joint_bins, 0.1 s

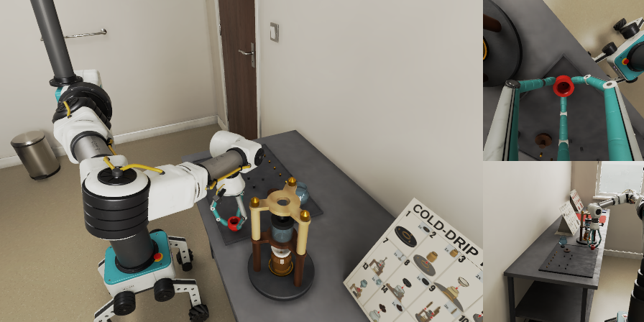R joints 113 80 -123 118 -95 75 112, 393 -349 803, 0 0 -100, -26 96 0, 37, tips 0 -24 198, 21 12 199, -23 14 199. Torso joints 290. Base. Camera 230 -982 1497, 25 78 -57, 94 -34 -5

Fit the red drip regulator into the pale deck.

133 129 133 129 133 136 127 33 128 128 128 128 128 128 128 128 128 128 128 128 128
